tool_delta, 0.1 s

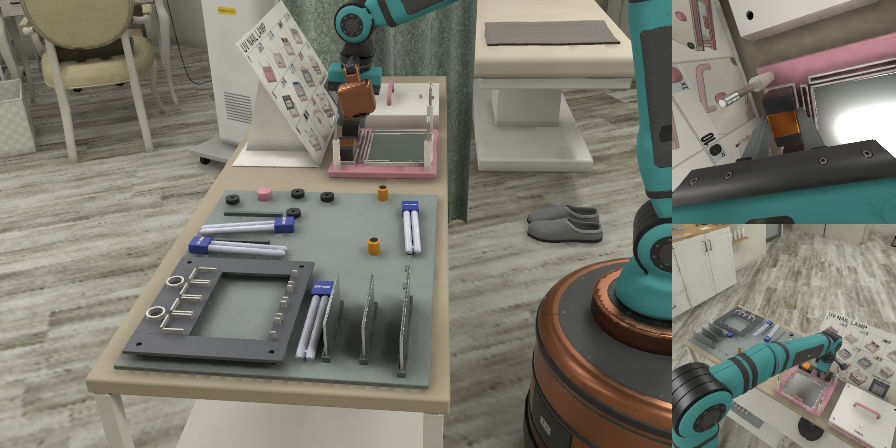R 9 547 1457, -9 99 7, 99 10 -14, 36. Camera 610, -2 48 87, 100 5 0

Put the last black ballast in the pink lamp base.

R499500505500501500464
